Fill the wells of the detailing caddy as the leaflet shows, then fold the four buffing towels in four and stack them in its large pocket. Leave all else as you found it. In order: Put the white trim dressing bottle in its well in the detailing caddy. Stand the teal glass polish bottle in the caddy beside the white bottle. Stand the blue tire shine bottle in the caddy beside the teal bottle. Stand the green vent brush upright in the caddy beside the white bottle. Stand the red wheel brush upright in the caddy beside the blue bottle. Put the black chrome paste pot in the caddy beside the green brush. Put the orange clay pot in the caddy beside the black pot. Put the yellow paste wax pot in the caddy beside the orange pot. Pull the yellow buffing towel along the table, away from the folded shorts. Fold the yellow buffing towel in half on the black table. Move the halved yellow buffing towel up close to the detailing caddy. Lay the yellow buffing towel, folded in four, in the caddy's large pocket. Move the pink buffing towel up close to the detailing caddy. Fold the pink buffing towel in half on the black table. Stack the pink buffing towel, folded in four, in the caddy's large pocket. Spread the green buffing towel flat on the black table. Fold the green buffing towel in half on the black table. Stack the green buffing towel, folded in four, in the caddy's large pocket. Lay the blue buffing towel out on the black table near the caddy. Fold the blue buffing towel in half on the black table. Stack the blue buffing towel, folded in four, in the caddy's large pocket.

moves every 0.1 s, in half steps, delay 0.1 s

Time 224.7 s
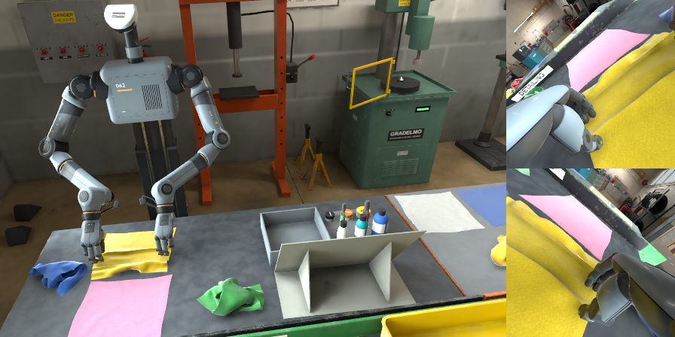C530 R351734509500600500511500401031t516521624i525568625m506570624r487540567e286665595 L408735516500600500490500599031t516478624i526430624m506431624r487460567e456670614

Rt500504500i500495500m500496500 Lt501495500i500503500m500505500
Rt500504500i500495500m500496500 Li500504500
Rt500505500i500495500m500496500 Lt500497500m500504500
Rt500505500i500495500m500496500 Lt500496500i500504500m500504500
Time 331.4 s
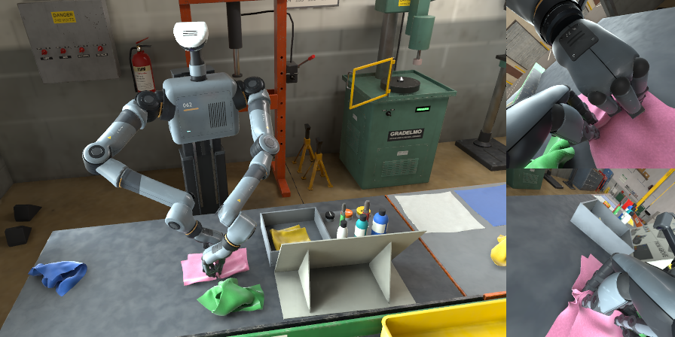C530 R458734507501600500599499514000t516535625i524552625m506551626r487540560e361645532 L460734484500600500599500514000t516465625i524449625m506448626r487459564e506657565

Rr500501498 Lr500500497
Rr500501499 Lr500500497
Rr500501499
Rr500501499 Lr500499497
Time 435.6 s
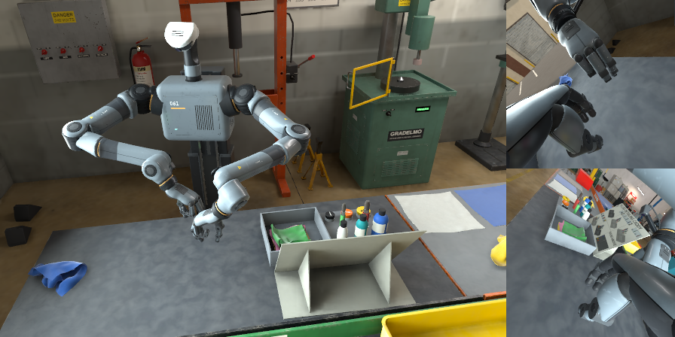C530 R437698519501600499594498465033t517522624i526572624m506572624r487540567e334636561 L458699488499600500596501473034t517478623i526428624m506428624r487460567e534639548

R411500480503526502500 L496494499503496510500
R414500467502530501500 L497494500503496510500
R418502458500532500500 L496496502501496508500
R423502456500532500500 L495494503501496508500
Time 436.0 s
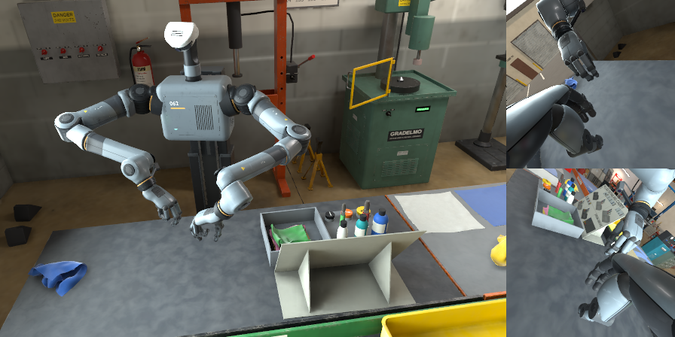C530 R418698514500600500584500446033t517522624i526572624m506572624r487540567e323631572 L457698488492600501597508476034t517478623i526428624m506428624r487460567e534640549

R423502456500532500500 L495492503503496510500
R421502458499532502500 L495494503503496510500
R421502458499534502500 L493494505501494508500
R421500458500534500500 L493494505501494508500
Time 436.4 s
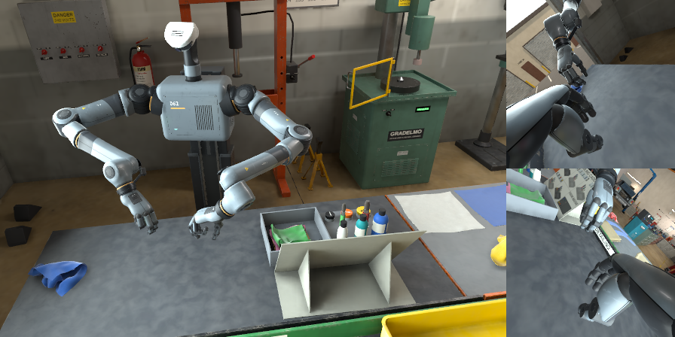C530 R400699504500600500568500427033t517522624i526572624m506572624r487540567e318630579 L455696488485599502597515479034t517478623i526428624m506428624r487460567e536642550

R420500459500532500500e490484515 L493494505501494508500
R420502462500532500500e492486514 L491494505501496508500
R418502465500532500500e491494518 L491492505503494510500
R416504471500534500500 L491492505503494510500
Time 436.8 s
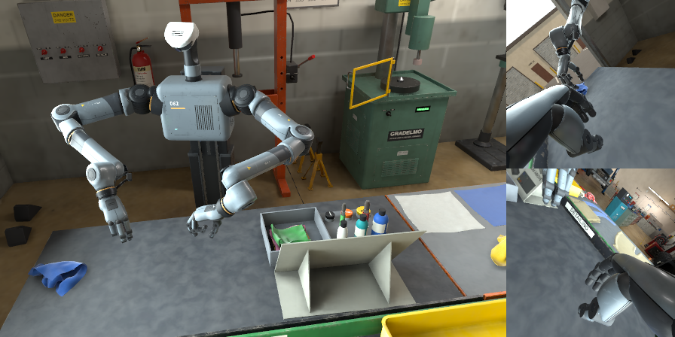C530 R383699495500600500548500412033t517522624i526572624m506572624r487540567e316627583 L453695489478598502596522484034t517478623i526428624m506428624r487460567e537642552

R412504476499534502500 L489492507501494508500
R411504483499532502500 L491492508500494510500
R409504489500532500500 L492492507500494510500
R410504494500530500500 L492494507503494510500
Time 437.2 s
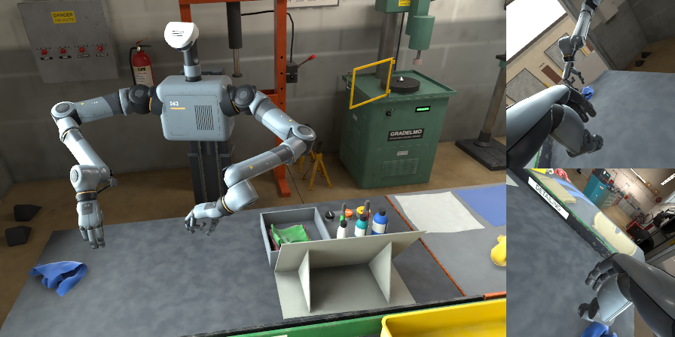C530 R363700491500600500525500403033t517522624i526572624m506572624r487540567e313626588 L451693491471596502595529489034t517478623i526428624m506428624r487460567e539644554

R410506500500530500500 L489494507503494510500
R411506503500530500500 L489494507501494508500
R414506505499528502500 L489492507501494508500
R414506505499528502500 L491492508501494508500
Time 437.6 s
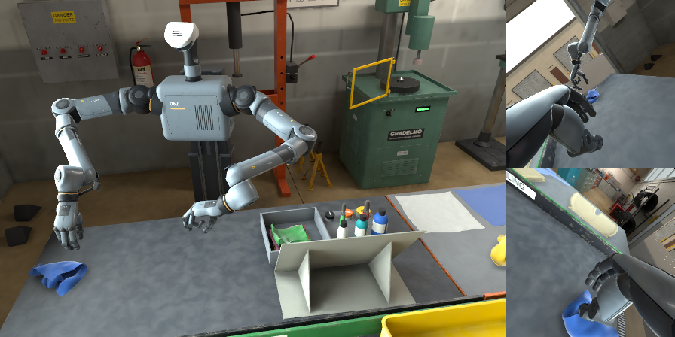C530 R344702491500600500502500400033t517522624i526572624m506572624r487540567e311625594 L449691492465594502593535493034t517478623i526428624m506428624r487460567e541645557

R417506505500526500500e496486512 L492494507501494508500
R424506506500524500500 L492494507501496508500
R441504504500520500500 L495496503501496508500
R463504504500512500500 L496498502
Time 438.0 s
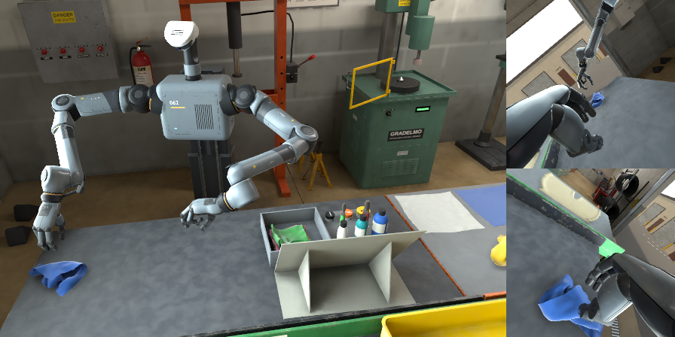C530 R326703492500600500483500402033t517522624i526572624m506572624r487540567e310622598 L447690494459591501591541497034t517478623i526428624m506428624r487460567e542645559

R484500500 L497498500
hold
hold
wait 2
R500500500500502500500 L502500501
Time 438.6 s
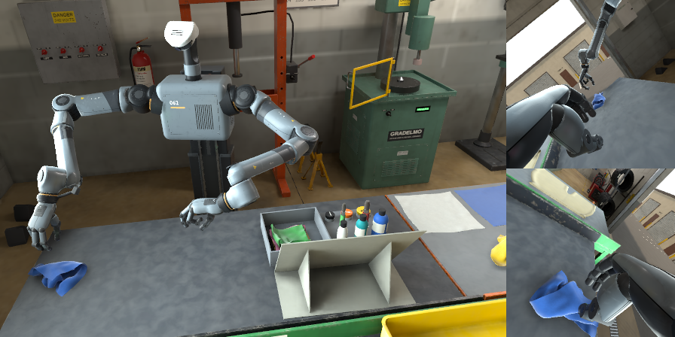C530 R323703492500600500479500402033t517522624i526572624m506572624r487540567e310622599 L446690494458591501591542498034t517478623i526428624m506428624r487460567e542646559

R501500498
hold
hold
hold
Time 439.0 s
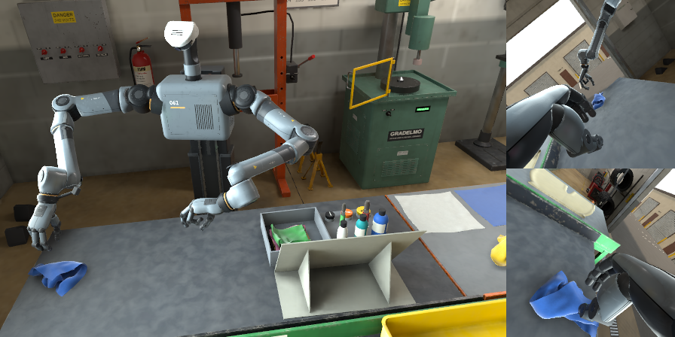C530 R323703492500600500478500402033t517522624i526572624m506572624r487540567e310622599 L446690494458591501591542498034t517478623i526428624m506428624r487460567e542646559

R502500497500504500500t500499500i500501500m500501500
R505504494500510500500
R507510485500520500500
R510514478500528500500
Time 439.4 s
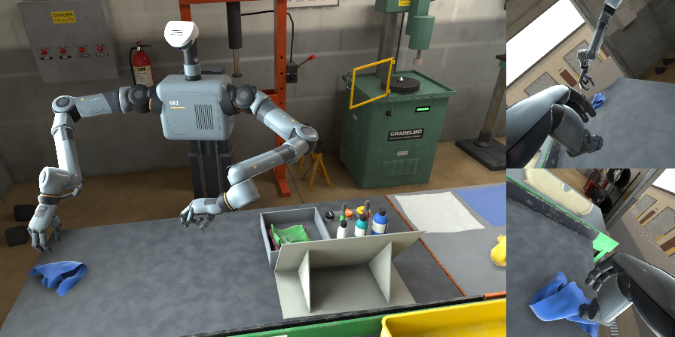C530 R324704491500600500473500404035t517521623i526573624m506573624r487540567e310623598 L446690494458591501591542498034t517478623i526428624m506428624r487460567e542646559

R513518474500532500500
R514518473500532500500
R513516474500534500500
R514516476499534502500
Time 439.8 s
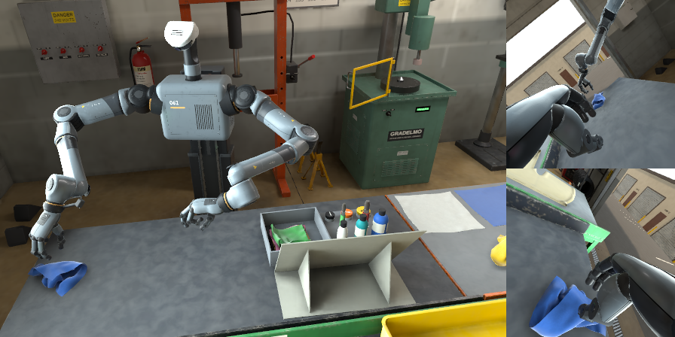C530 R326708485501600500451501413035t517521623i526573624m506573624r487540567e313631591 L446690494458591501591542498034t517478623i526428624m506428624r487460567e542646559

R516518474499534502500
R514518473500534500500
R514518473500534500500e530524453
R514518473500534500500
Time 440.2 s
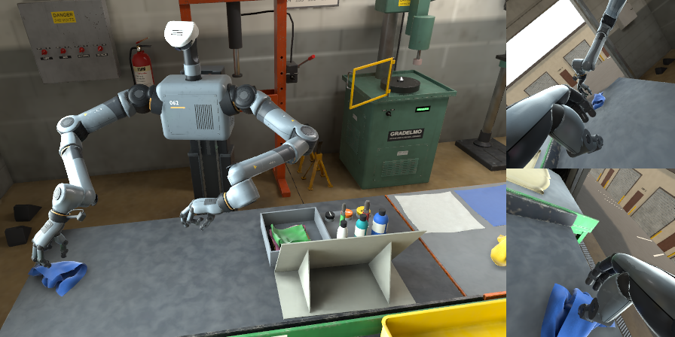C530 R329712479501600500430500429035t517521623i526573624m506573624r487540567e318639583 L446690494458591501591542498034t517478623i526428624m506428624r487460567e542646559

R513522474502532501500
R514526476500530500500
R512532482500522500500
R510532488500512500500
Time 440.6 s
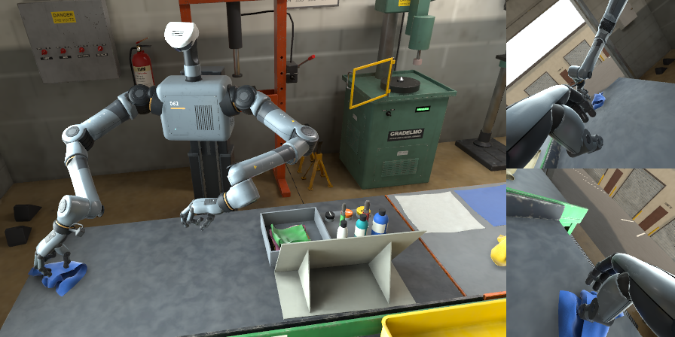C530 R332717474501600500415501447035t517521623i526573624m506573624r487540567e327644573 L446690494458591501591542498034t517478623i526428624m506428624r487460567e542646559

R507532491499506502500
R505530494
R502522497
R501512498
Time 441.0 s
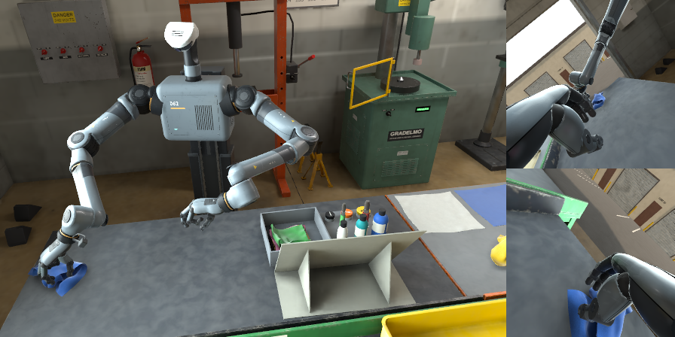C530 R333724472500600500413500451035t517521623i526573624m506573624r487540567e332649569 L446690494458591501591542498034t517478623i526428624m506428624r487460567e542646559

R501506498
R500502500
hold
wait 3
R499504502t500502500
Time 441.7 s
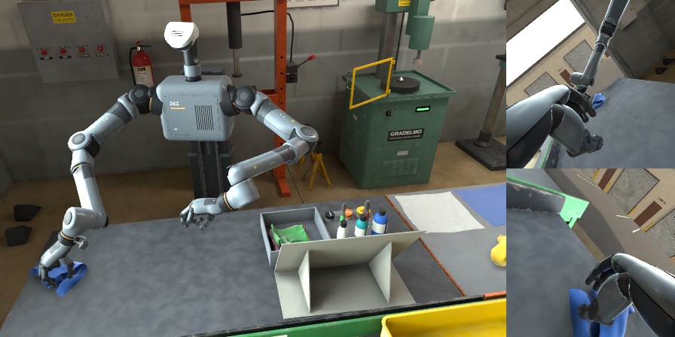C530 R334725471500600500413500451035t517521623i526573624m506573624r487540567e333650569 L446690494458591501591542498034t517478623i526428624m506428624r487460567e542646559

R499508502t501508499i500497500m500497500r500500499
R500516503t500502500i500499500m500499500r500500499
R500522503t501507499i500496500m500496500r500500498
R499526504t500497500i500499500m500500501r500500501
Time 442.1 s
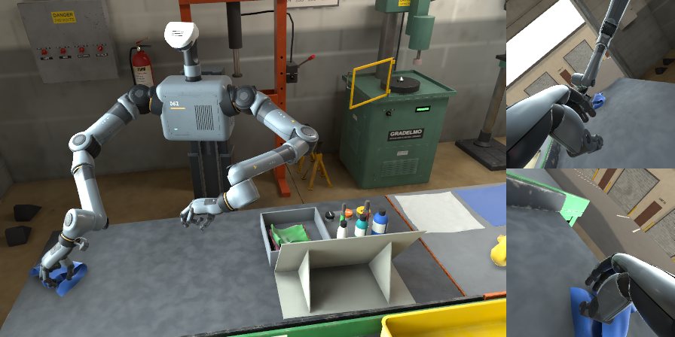C530 R334728472500600500413500451029t517525623i526571624m506571624r487540566e333651569 L446690494458591501591542498034t517478623i526428624m506428624r487460567e542646559

R499526504r500500501
R500522503i500501500m500501500
R502516501
R502512501
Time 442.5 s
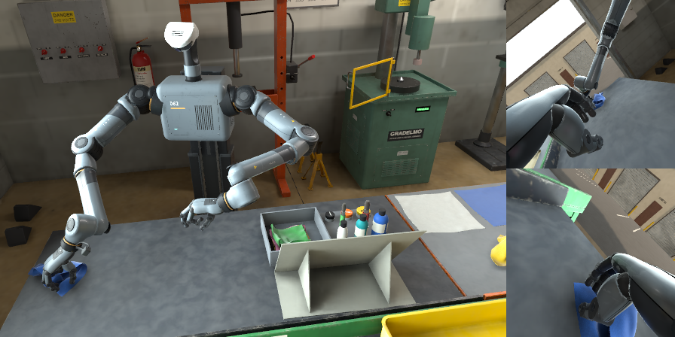C530 R333733472500600500413500451031t517523623i526571624m506571625r487540567e335653569 L446690494458591501591542498034t517478623i526428624m506428624r487460567e542646559

R500512500
R500508500
R500506500
hold
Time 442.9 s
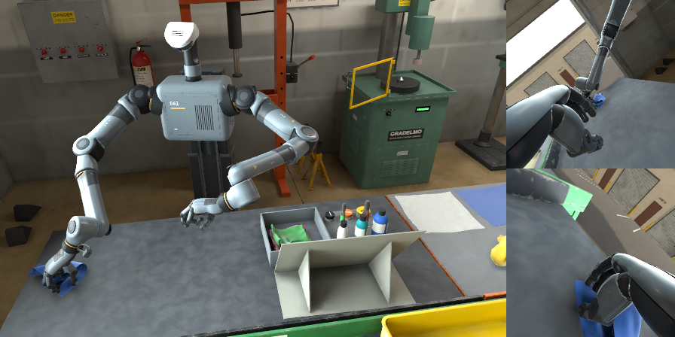C530 R334735472500600500413500451031t517523623i526571624m506571624r487540567e336654568 L446690494458591501591542498034t517478623i526428624m506428624r487460567e542646559

Rm500501500
Rt500500501
hold
Rt500502500i500498500m500498500
Rt500505500i500496500m500496500
hold
Ri500496500m500496500
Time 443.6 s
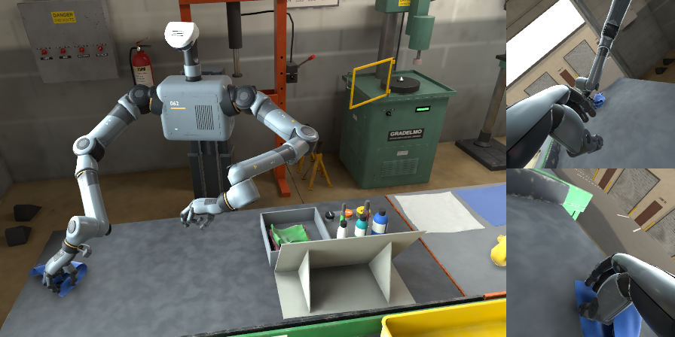C530 R334734472500600500413500451028t517524623i526569624m506569624r487540567e336654568 L446690494458591501591542498034t517478623i526428624m506428624r487460567e542646559

Rt500504500i500496500m500496500
Rt500504500i500496500m500496500
Rt500504500i500496500m500496500
Rt500504500i500496500m500496500
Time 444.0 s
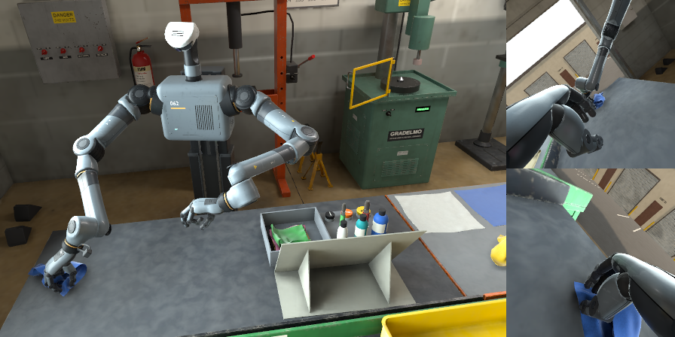C530 R334734472500600500413500451019t517528624i525564624m506564624r487540567e336654568 L446690494458591501591542498034t517478623i526428624m506428624r487460567e542646559

Rt500504500i500496500m500496500
Rt500504500i500496500m500496500
Rt500504500i500495500m500495500
Rt500504500i500495500m500495500
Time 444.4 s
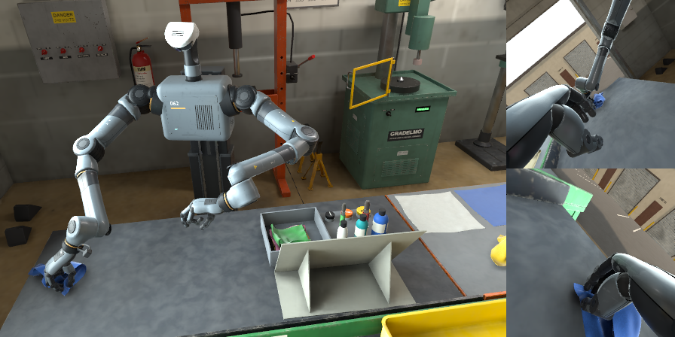C530 R334734472500600500413500451010t516533624i525560625m506560624r487540567e336654568 L446690494458591501591542498034t517478623i526428624m506428624r487460567e542646559

Rt500504500i500495500m500495500
Rt500504500i500495500m500495500
Rt500505500i500495500m500495500
Rt501505500i499494500m500495500
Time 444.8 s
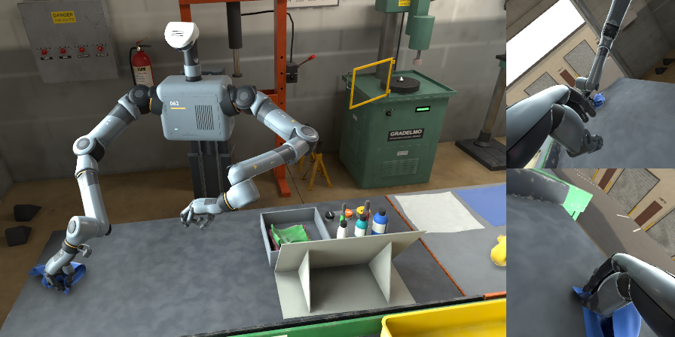C530 R334734472500600500413500451001t516537624i524554625m506554625r487540567e336654568 L446690494458591501591542498034t517478623i526428624m506428624r487460567e542646559

Rt501506500i499494499m500495500
Rt501508498m500496498
Rt502519493i499489496m500491495r500500498
Rt504529488i499484493m500486492r500500497
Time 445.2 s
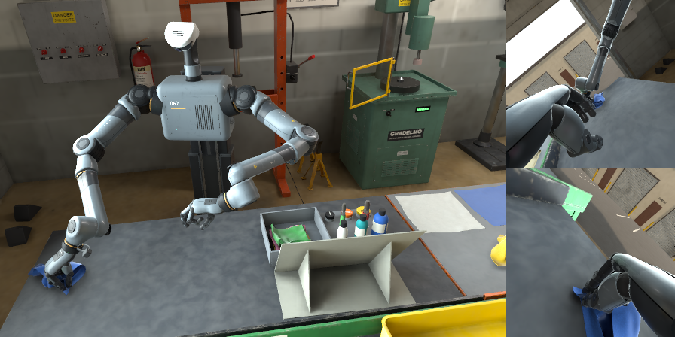C530 R334734472500600500413500451000t516537625i524553626m506551625r487540567e336654568 L446690494458591501591542498034t517478623i526428624m506428624r487460567e542646559

Rt504531487i499482493m500485492
Rr500500497
Rr500500497
hold
Rr500500497
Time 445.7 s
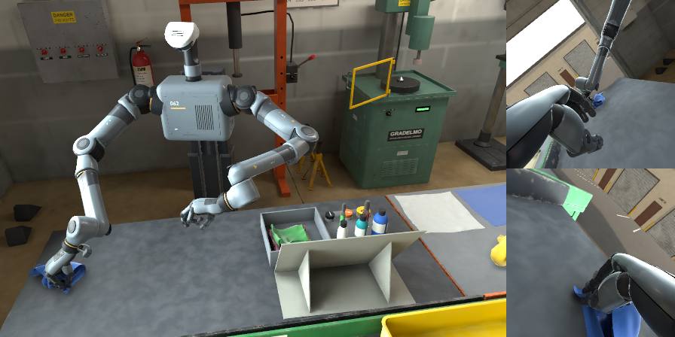C530 R334734472500600500413500451000t516538624i524552625m506551625r487540562e336654568 L446690494458591501591542498034t517478623i526428624m506428624r487460567e542646559

hold
R499502502r500500497
R500498503r500501497
R503490502e493488499
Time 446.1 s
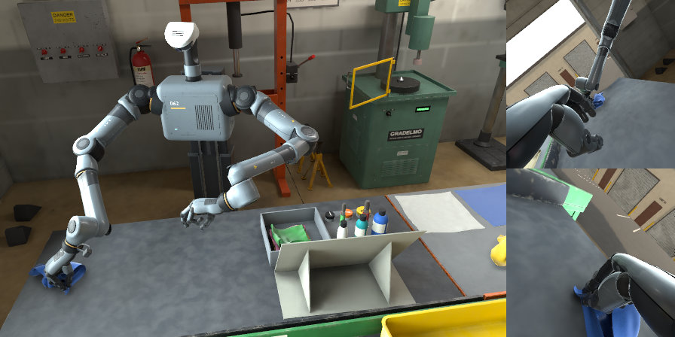C530 R334734472500600500413500451000t516538624i524552625m506551625r487540559e336654568 L446690494458591501591542498034t517478623i526428624m506428624r487460567e542646559

R506480499
R508472499r500501499
R509472502r500502499
R509470502
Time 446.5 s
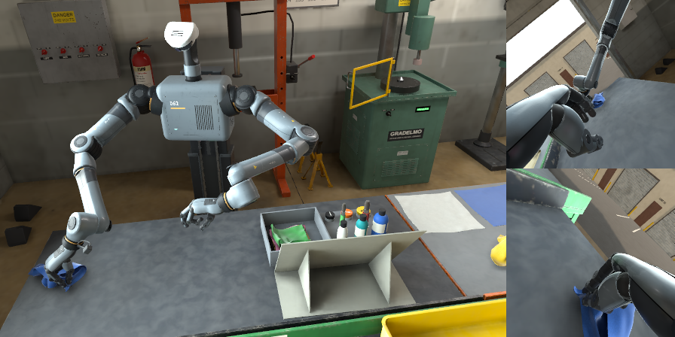C530 R335730473500600500413500451000t516538624i524552625m506551625r487542557e334652568 L446690494458591501591542498034t517478623i526428624m506428624r487460567e542646559

R510466500501498498500
R514462501501496498500
R517458504502494501500
R523454506500492500500
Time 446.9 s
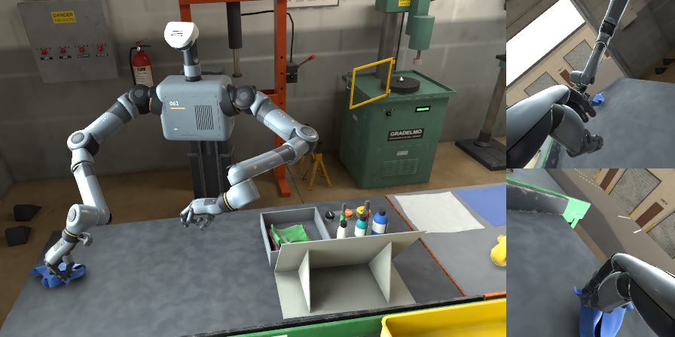C530 R338722473500600500414500449000t516538624i524552625m506551625r486543556e332649569 L446690494458591501591542498034t517478623i526428624m506428624r487460567e542646559

R526450506500492500500
R528448507500492500500e485474503
R529444508500490500500
R529446508500490500500
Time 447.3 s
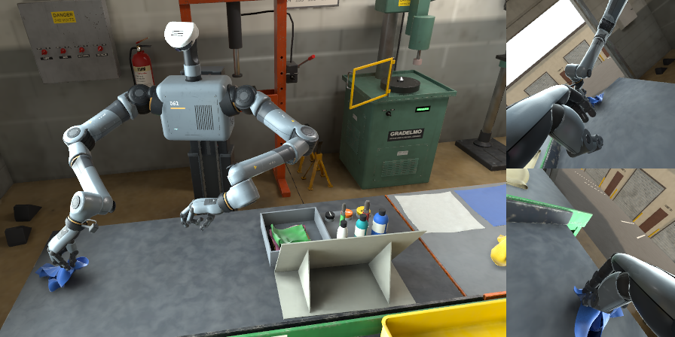C530 R343711474500600499418500443000t516538624i524552625m506551625r486543556e328645571 L446690494458591501591542498034t517478623i526428624m506428624r487460567e542646559

R529446508501490498500
R529444508503490500500
R531446509502488501500
R528446510500488500500
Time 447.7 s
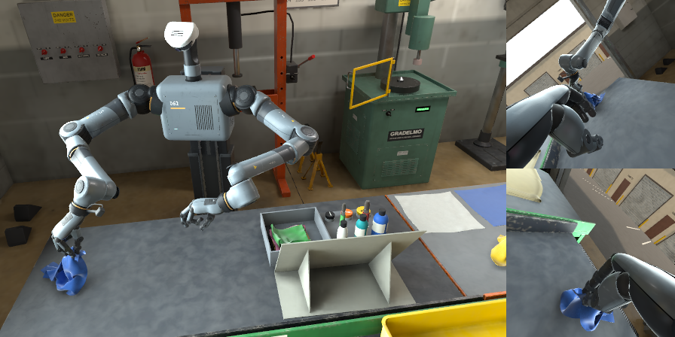C530 R350699476500600500422500437000t516538624i524552625m506551625r486543556e326640572 L446690494458591501591542498034t517478623i526428624m506428624r487460567e542646559

R528446510500488500500e490474503
R530446511501488498500e492472501
R530446514501488498500
R527444514500486500500
